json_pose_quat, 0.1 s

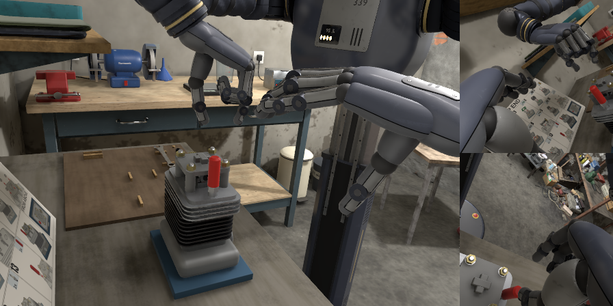R 510 3 1146, 0 2 -100, -82 58 1, 23, tips 15 20 124, 15 73 126, 6 44 75, -10 40 66, -21 39 60. L 594 196 1166, 3 -65 -76, -4 76 -65, 96, tips 15 12 123, 21 -106 124, 4 -107 125, -13 -107 121, -28 -103 103. Base. Camera 895 335 1286, -72 -58 -36, -65 76 7
{"right": {"position": [0.510, 0.003, 1.146], "rotation": [0.007, -0.459, 0.888, 0.009], "gripper": 0.023, "thumb": [0.015, 0.020, 0.124], "index": [0.015, 0.073, 0.126], "middle": [0.006, 0.044, 0.075], "ring": [-0.010, 0.040, 0.066], "little": [-0.021, 0.039, 0.060]}, "left": {"position": [0.594, 0.196, 1.166], "rotation": [0.009, -0.022, 0.939, -0.344], "gripper": 0.096, "thumb": [0.015, 0.012, 0.123], "index": [0.021, -0.106, 0.124], "middle": [0.004, -0.107, 0.125], "ring": [-0.013, -0.107, 0.121], "little": [-0.028, -0.103, 0.103]}, "base": [0.000, 0.000, 0.000]}

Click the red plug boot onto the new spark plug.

{"right": {"position": [0.490, -0.005, 1.157], "rotation": [0.005, -0.459, 0.889, 0.010], "gripper": 0.028, "thumb": [0.015, 0.016, 0.124], "index": [0.015, 0.078, 0.126]}, "left": {"thumb": [0.016, 0.012, 0.123], "middle": [0.004, -0.106, 0.125], "little": [-0.028, -0.105, 0.103]}}
